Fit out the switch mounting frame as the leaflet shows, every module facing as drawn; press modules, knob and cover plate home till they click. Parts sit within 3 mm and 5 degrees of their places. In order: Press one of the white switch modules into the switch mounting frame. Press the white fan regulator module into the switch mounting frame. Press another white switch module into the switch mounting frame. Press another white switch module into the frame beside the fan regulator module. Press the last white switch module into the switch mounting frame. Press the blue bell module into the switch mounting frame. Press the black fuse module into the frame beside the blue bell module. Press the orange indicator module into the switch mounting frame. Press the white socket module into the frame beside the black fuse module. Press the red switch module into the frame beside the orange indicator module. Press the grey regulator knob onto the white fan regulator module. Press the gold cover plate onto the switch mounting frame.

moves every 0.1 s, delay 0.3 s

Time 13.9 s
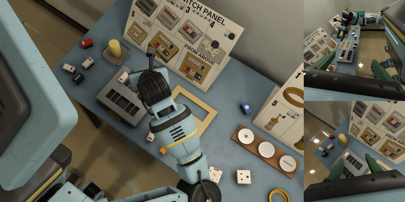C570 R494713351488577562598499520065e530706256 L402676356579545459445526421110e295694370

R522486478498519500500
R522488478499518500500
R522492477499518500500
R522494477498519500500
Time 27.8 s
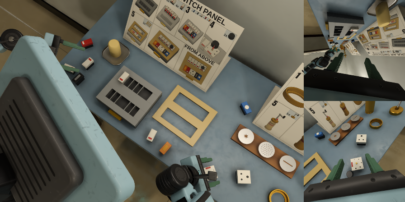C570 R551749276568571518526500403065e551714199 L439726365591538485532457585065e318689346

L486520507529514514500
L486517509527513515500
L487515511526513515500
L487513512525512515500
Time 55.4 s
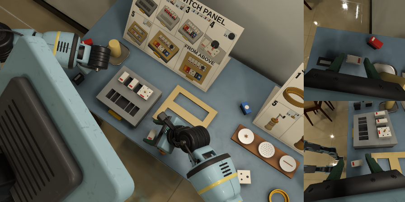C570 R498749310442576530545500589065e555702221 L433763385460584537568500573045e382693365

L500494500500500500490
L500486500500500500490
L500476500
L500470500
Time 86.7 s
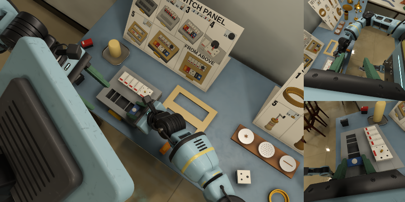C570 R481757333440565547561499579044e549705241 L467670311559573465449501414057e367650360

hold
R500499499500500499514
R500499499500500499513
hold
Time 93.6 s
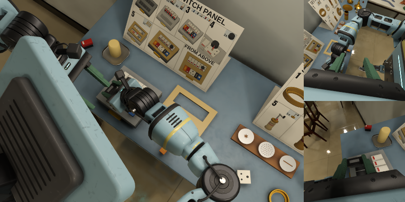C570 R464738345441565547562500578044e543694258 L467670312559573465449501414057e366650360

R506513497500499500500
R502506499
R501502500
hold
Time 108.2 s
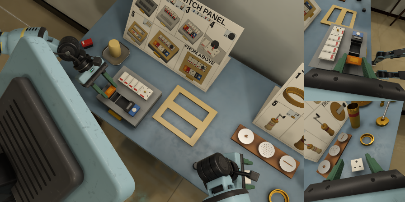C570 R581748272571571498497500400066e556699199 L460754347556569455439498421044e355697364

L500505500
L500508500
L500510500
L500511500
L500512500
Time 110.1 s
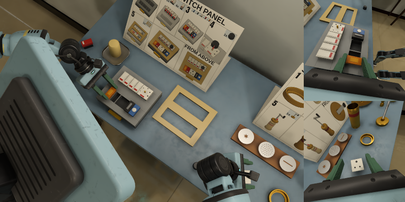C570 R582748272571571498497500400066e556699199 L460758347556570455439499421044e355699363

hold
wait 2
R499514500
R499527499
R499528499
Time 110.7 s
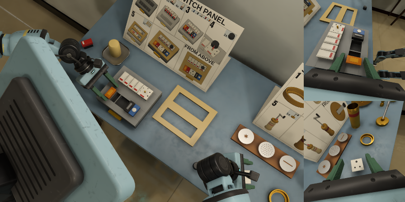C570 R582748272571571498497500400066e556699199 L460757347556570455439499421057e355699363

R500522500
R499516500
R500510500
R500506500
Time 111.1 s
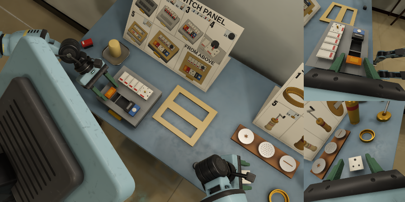C570 R581757272571571498497500400066e555702199 L460758347556570455439499421057e355699363

R500502500
hold
R500499500500501500460
R500500500500501500460
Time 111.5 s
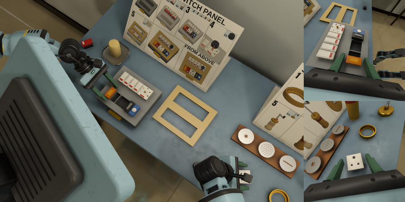C570 R581762272571571498497500400066e555704200 L460757347556570455439499421057e355699363

R500500500500500500460
R500500500500500500460
R500499500500500500490
R500493500500500500490
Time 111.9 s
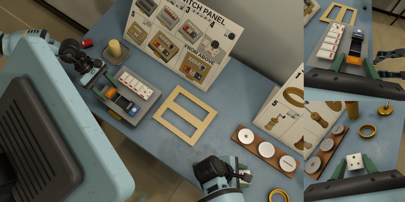C570 R581762272571571497496500400045e555704200 L460757347556570455439499421057e355699363

R501485500500500500490
R500476500e503487497
R500472500
R500480500
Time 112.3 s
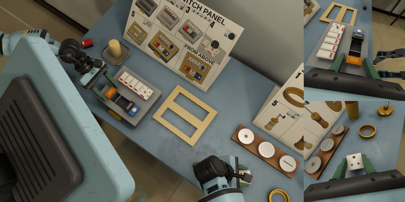C570 R581761272571571497496500400044e555704200 L460758347556570455439499421057e355699363

hold
hold
hold
R492490505500495500500 L500490500
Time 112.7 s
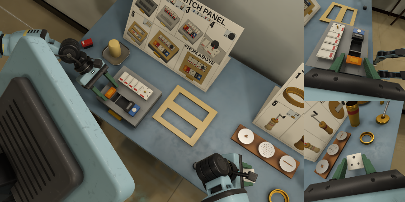C570 R581751272571571497496500400044e556699199 L460757347556570455439499421057e355699363

R482480512500490500500 L500480501500499500500
R470480520500488500500 L497474508500492500500e488483500
R460487526500488500500 L492475516501485501500e480480498
R455490529500488500500 L487480526501483501500e478482496
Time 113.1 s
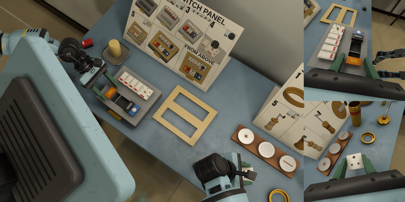C570 R579747274571571501502500400044e556699199 L461754348556570455439499421057e355698363

R454493529500489500500 L484488533500482501486
R454495529500490500500e499504538 L482492539500482501500
R454497529500491500500e499494543 L480495542501482502500
R454496529501491500500e497485546 L478496545501482502500
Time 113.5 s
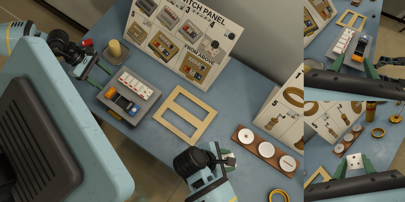C570 R561742285569571514520500402044e557700207 L457745356564571469458499409056e348690363

R454496529500491501500e494480548 L477497547501482501500
R454497529500491501500e490477551 L477498547500482501500
R454497529500492500500e486475552 L477498546500482502500
R455497529500492500500e481472551 L478500544500482502500
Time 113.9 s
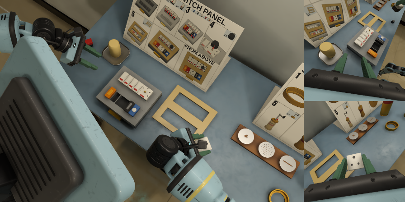C570 R541740298567570524534500406044e556698225 L448743375568573488484499401043e339687360

R454497529500491501500e476469549 L480501542501482501500
R454498528500491501500e471470547 L482506536500482501500
R454498528500491500500e469476543 L485510530500482502500
R454498528500491500500e468488538 L490514521500485502500
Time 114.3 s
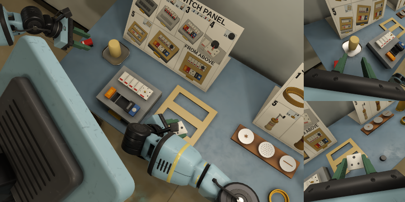C570 R521739311563570533546500411044e550687248 L438742395567574507512499401043e334685358

R454498529500490501500e469498532 L495516511500490501500
R454499529500490501500e469502529 L498511504501495500500
R454501529500489500500e468503527 L500504501501498500500
R453504529501488500500e468505524
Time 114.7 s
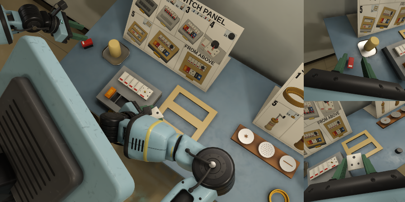C570 R500738324558570541557500418044e536677267 L433747407562575522535499406043e334685358

R455506528501487500500e470506520
R467512520500487500500e481507512 L500500499
R480515512500489500500
R491511505
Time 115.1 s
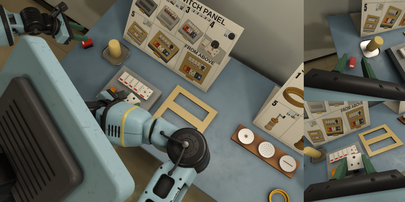C570 R480739337550571550570500429044e522678280 L433749408561575525538500408043e335686358

R498505501500498501500
R501502500
hold
hold
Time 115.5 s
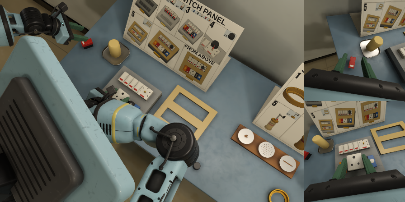C570 R472744342544571556579500438044e516681284 L433749407561575525538500408043e334686358

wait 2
R500505500501500499500
R500510499
R499512499500500499500
R499512500
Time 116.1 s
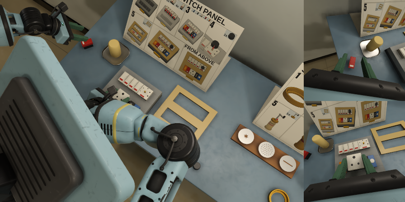C570 R472744342543571556579500439044e516682283 L433749407561575525538500408043e334686358

R500511500
R500508500
R500506500
R500505500
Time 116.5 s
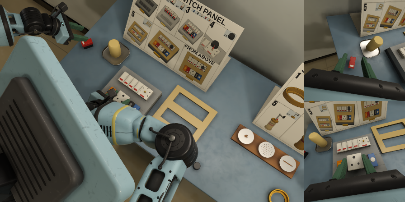C570 R472749342544570556579500438044e515685284 L433749407561575525538500408043e334686358

R500504500
R500504500
R500502500
hold
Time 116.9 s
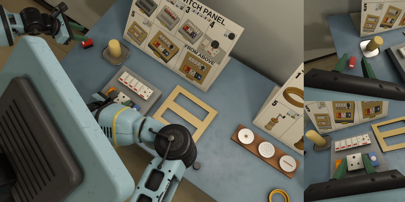C570 R472752342544570556579500439044e515687284 L433749407561575525538500408043e334686358

hold
R500500500500500500515
R500500500500500500507
hold
hold
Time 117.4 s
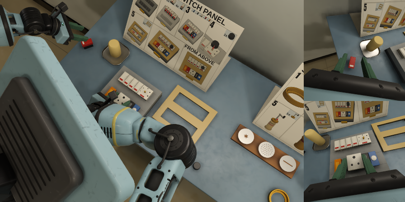C570 R472753342544570556579500439044e515687284 L433749407561575525538500407043e334686358

R500495500
R500487501
R501486501500500500465
R500493500
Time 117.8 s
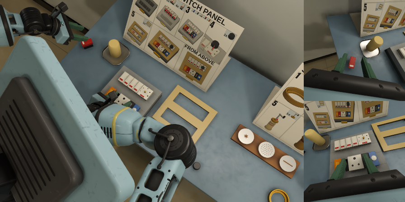C570 R472753342544570556579500439051e515688284 L433749407561575525538500407043e334686358

Re499495501
R500500500
hold
hold
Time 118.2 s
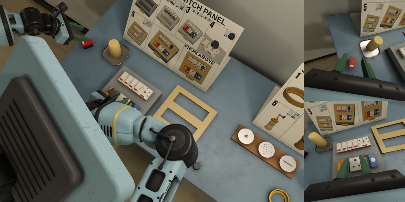C570 R473749342544570556579500439023e515685284 L433749407561575525538500407043e334686358

R500505500
R500513500
R500515500
R500511500
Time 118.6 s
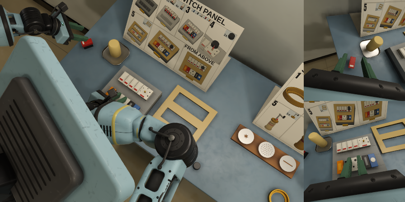C570 R473749342544570556579500439016e515684284 L433749407561575525538500407043e334686358

R500508500
R500506500
R500506500
hold
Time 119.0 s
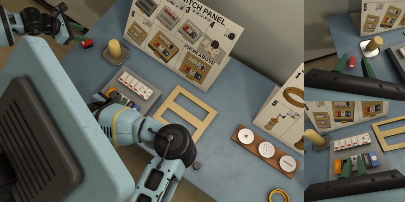C570 R473754342544570556579500438016e514688284 L433749407561575525538500408043e334686358

hold
hold
L501515501
L501529501
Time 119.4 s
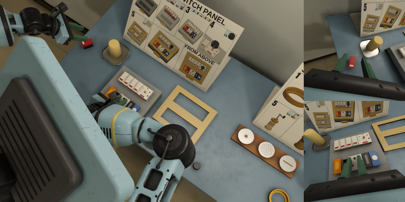C570 R472754342544569557579500439016e514688284 L433749407561575525538500408043e334686358

L501530501
L500522501500500500500
L500515500
L500511500
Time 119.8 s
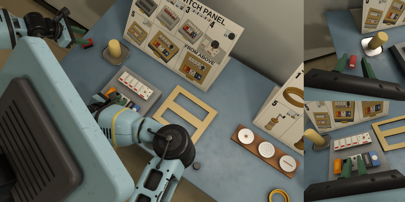C570 R472754342544569557579500439016e514688284 L433757407561575525538500407043e336688358

hold
L500502501
hold
L500500500500500500460
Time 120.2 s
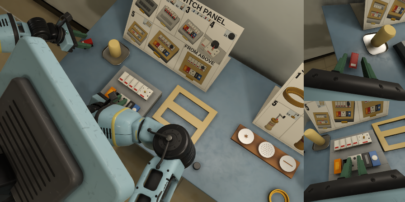C570 R472754342544569557579500439016e514688284 L433763407561575525538500407043e338691359

L500500500500500500460
L500500501500500500460
hold
hold
hold
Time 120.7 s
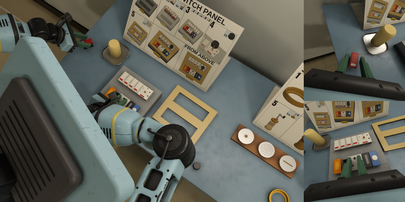C570 R472754342544569557579500439016e514688284 L433763407561575525538500407026e338691359

L500497500
L500491500
L501481501e496489499
L501471501
L500474500
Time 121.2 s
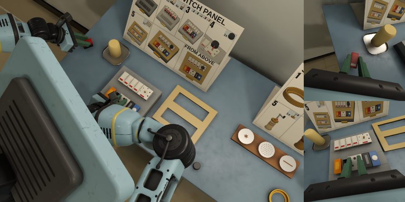C570 R472754342544569557579500439016e514688284 L433763407561575525538500407021e338691359

L500488500
hold
hold
hold
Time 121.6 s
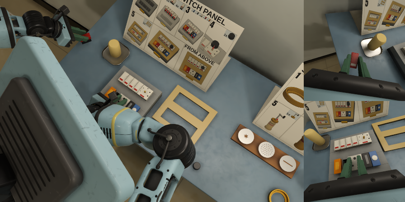C570 R472754342544569557579500439016e514688284 L433752407561575525538500407021e335686358

hold
hold
L500501501
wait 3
R501490499498500501500 L504490495500497500500
R502473497497499501500 L508479487500494500500
R509462494498492501500 L514477475500492500500
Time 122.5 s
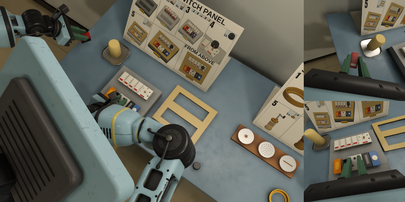C570 R472754342544569557579500439016e514688284 L433752407561575525538500407021e335686358

R515463487498485501500e536467477 L519484464499490500500
R525469479499483501500e542469467 L523489459499490500500
R531477474499484501530e546476458 L523493458500491500500
R535484471499484501500e548482448 L523495457500491500500
